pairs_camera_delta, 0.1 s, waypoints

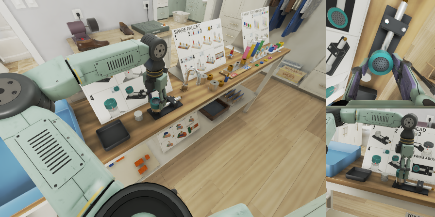R -32 -32 611, 0 68 73, 85 38 -36, 56. Camera 1339, 0 -68 -73

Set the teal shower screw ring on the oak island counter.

position x=+0 y=-1 z=-1 rotation rx=+0.0 ry=-10.9 rz=-11.6 grip=-10
